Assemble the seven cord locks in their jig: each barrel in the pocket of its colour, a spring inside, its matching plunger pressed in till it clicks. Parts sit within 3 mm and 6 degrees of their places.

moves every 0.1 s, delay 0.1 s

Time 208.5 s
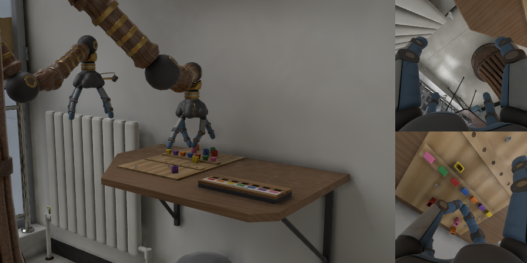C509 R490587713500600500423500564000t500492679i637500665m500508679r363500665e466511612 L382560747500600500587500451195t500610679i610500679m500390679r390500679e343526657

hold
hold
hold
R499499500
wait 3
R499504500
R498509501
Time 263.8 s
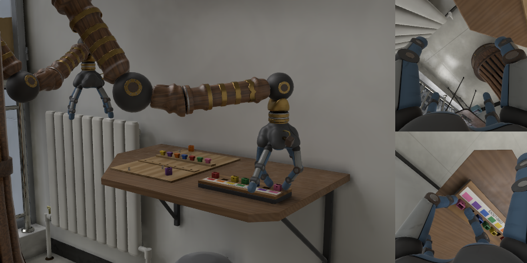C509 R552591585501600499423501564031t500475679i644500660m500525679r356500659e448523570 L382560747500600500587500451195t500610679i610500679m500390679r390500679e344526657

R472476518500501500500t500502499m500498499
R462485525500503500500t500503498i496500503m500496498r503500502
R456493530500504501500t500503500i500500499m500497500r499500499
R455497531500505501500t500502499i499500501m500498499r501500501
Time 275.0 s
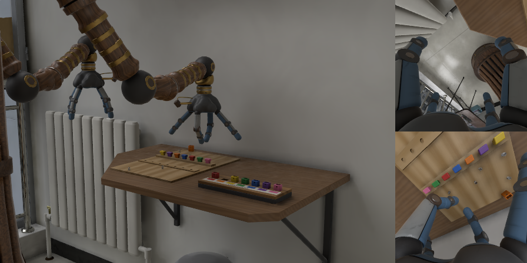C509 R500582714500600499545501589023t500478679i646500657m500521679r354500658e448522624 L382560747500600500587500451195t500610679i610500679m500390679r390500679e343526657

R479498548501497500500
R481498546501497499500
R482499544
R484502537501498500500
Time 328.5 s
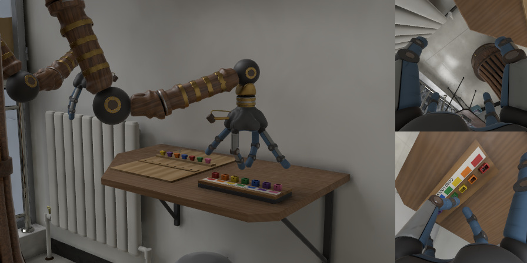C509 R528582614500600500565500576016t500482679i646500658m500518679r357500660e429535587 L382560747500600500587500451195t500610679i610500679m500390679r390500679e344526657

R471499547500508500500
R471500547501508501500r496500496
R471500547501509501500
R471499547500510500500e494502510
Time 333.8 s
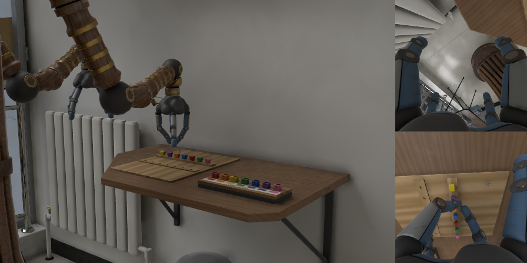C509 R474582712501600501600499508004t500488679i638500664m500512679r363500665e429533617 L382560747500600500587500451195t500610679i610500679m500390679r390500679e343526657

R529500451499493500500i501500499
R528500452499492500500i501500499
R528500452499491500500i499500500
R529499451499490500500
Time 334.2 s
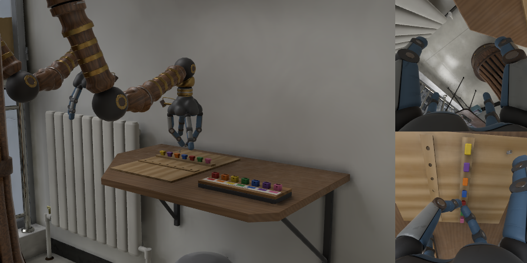C509 R486583691500600501598500519004t500488679i638500664m500512679r363500665e424536608 L382560747500600500587500451195t500610679i610500679m500390679r390500679e343526657

R529499451499490500500
R529499452499490499500
R528499452499489499500e503500486
R528499452499489500500
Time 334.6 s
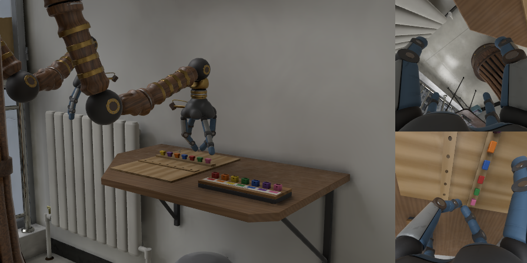C509 R499582669500600501594500534004t500488679i636500665m500512679r363500665e422537601 L382560747500600500587500451195t500610679i610500679m500390679r390500679e344526657

R528499452499489500500
R528499452499489500500
R528499452499489499500
R528499452499489499500
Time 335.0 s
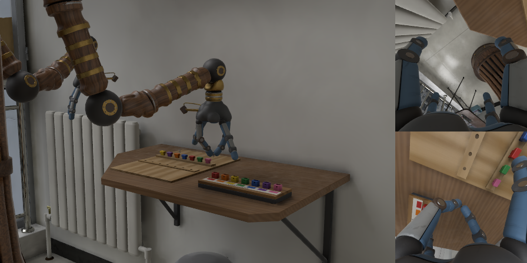C509 R510583651499600501588500548004t500488679i636500665m500512679r363500665e423537597 L382560747500600500587500451195t500610679i610500679m500390679r390500679e343526657

R528499452499490499500
R528498452499490500500e516494484
R528498452500490500500e518493482
R528499452500491499500e518493483
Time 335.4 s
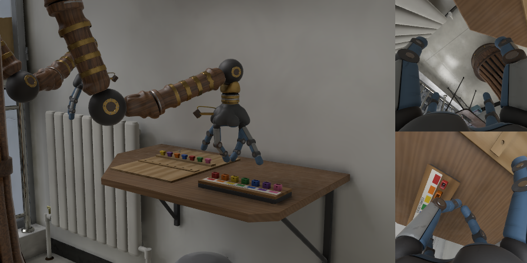C509 R522583630500600500578500562004t500488679i636500665m500512679r363500665e428536592 L382560747500600500587500451195t500610679i610500679m500390679r390500679e343526657

R528499453499491499500
R528498453499492499500
R526498455500493500500
R524500457500494500500
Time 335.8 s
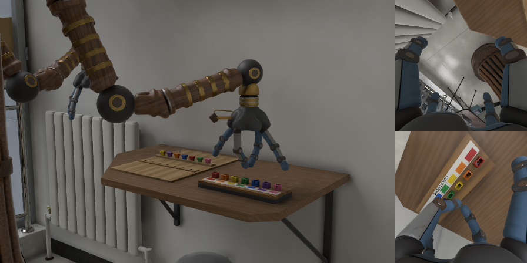C509 R535583609500600500569500572004t500488679i636500665m500512679r363500665e435532584 L382560747500600500587500451195t500610679i610500679m500390679r390500679e344526657

R521502465500496499500
R515505473499498499500
R508507485499499499500
R502506494
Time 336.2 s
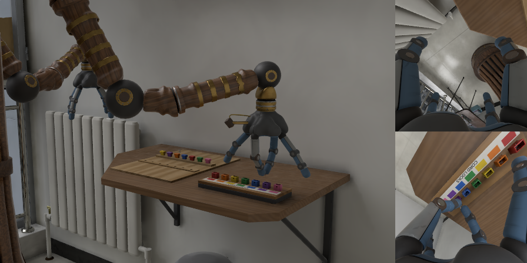C509 R544584593499600500564500577004t500488679i636500665m500512679r363500665e442528578 L383560747500600500587500451195t500610679i610500679m500390679r390500679e344526657

R499503498
hold
hold
R499499500
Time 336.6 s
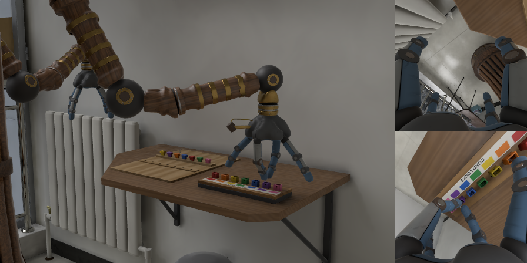C509 R545587591500600500564500577004t500488679i636500665m500512679r363500665e442528578 L382560747500600500587500451195t500610679i610500679m500390679r390500679e344526657

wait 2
R499501500
R498503500
R498504499
R499504499
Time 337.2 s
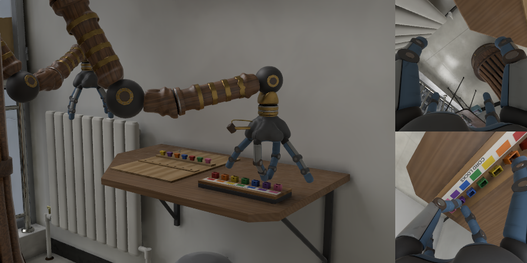C509 R545588591500600500564500577004t500488679i636500665m500512679r363500665e441528578 L382560747500600500587500451195t500610679i610500679m500390679r390500679e344526657

hold
R499500500m501497499
Rt500501500m500499500
Rt500499500m500501500
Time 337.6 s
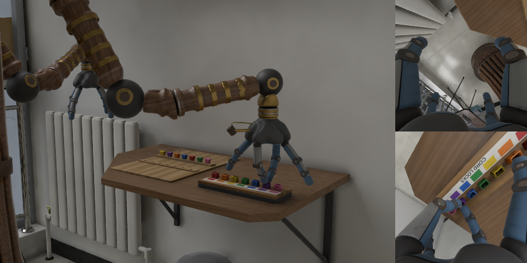C509 R545589591500600500564500577004t500488679i636500665m500513679r363500665e441528578 L382560747500600500587500451195t500610679i610500679m500390679r390500679e344526657

Rt500499500
Rt500498499m500502499
Rt500498500
hold
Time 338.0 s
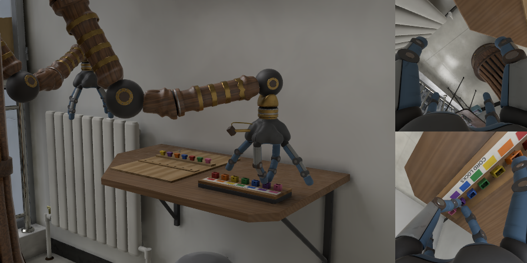C509 R545589591500600500564500577007t500487679i636500665m500514679r363500665e441528578 L382560747500600500587500451195t500610679i610500679m500390679r390500679e344526657

Ri505500497r496500497
Rt500499500i507500495m500501501r494500495
Ri507500495r493500494
Ri505500496
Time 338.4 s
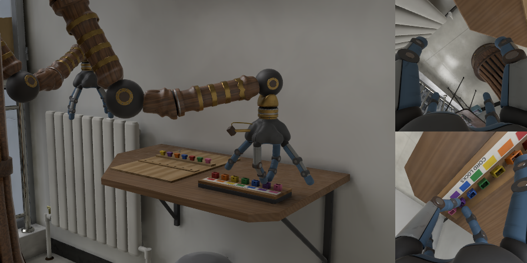C509 R545589591500600500564500577010t500485679i640500662m500515678r360500662e441528578 L382560747500600500587500451195t500610679i610500679m500390679r390500679e344526657

Rr497500497
hold
R498498500t500497500i501500499m500502500r499500499
R498493501
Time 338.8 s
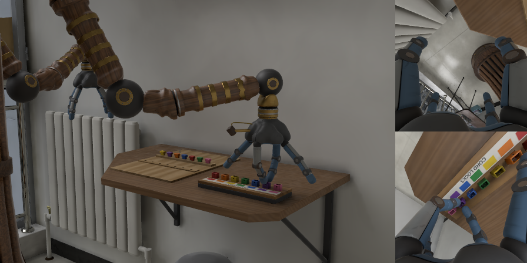C509 R545589591500600500564500577011t500485679i645500658m500516679r355500658e441528578 L382560747500600500587500451195t500610679i610500679m500390679r390500679e344526657

R497486504r499500500e503498497
R490483517
R483484531
R477490543
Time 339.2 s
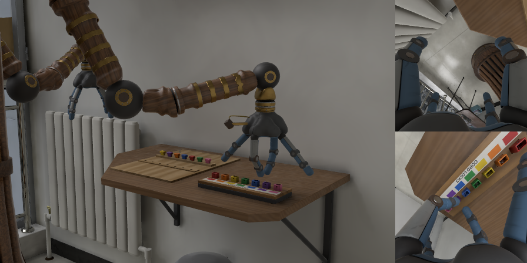C509 R541583599500600500564500577016t500482679i646500658m500518679r354500657e439530580 L382560747500600500587500451195t500610679i610500679m500390679r390500679e344526657

R475496548
R474499550
R474499550
R474499550
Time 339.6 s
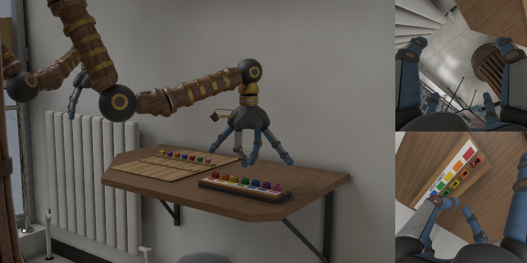C509 R531582620501600499564500577016t500482679i646500658m500518679r354500658e434533588 L382560747500600500587500451195t500610679i610500679m500390679r390500679e344526657

R474499550
R474499550e497501511
R474499550
R475499549
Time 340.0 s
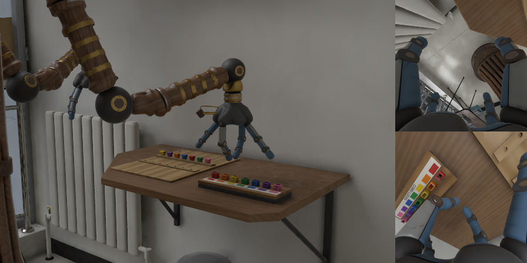C509 R521582643500600499564500577016t500482679i646500658m500518679r354500658e431534593 L382560747500600500587500451195t500610679i610500679m500390679r390500679e343526657

R475499550
R475499550
R475499550
R474499549
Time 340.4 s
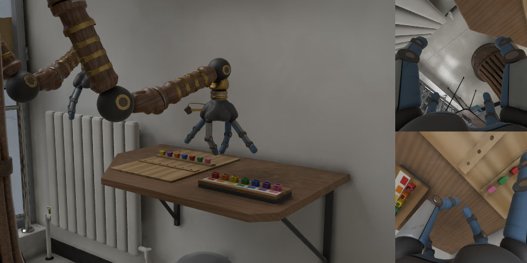C509 R511582665500600499564501577016t500482679i646500658m500518679r354500658e432534600 L382560747500600500587500451195t500610679i610500679m500390679r390500679e343526657

R474499549
R474499549e511494517
R475498550e513493518
R475498549e512492521
